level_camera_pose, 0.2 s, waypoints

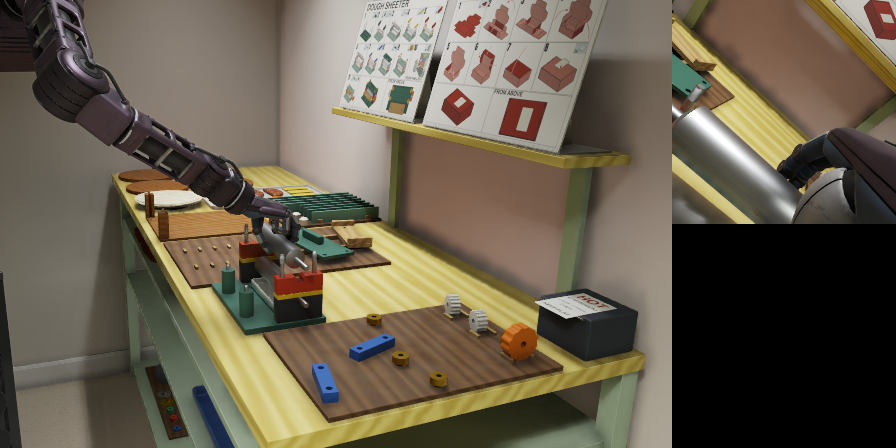R -99 362 1178, 23 97 11, 88 -26 40, 30, tips 13 17 104, 21 59 105, 6 59 105, -8 36 47, -18 35 43. Base. Camera 486, 1 26 97, 100 -3 0
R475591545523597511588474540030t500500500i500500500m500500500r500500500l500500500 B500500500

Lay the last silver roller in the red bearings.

R475592545523597511588474540015t502521494i499489497m500491497
